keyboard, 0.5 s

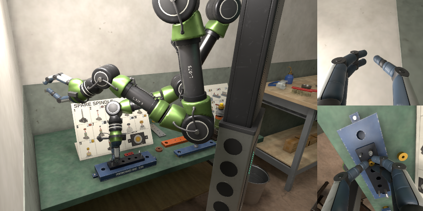R -176 641 907, -1 100 1, -25 -1 97, 6, tips 0 -12 145, 12 12 146, -12 11 146. L -386 253 788, -97 -5 24, -4 100 1, 15, tips 0 16 145, 12 -15 146, -12 -16 146. Base. Camera 1489, 2 37 93, 100 -4 0

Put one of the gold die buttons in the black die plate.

R> f6 w1 x2
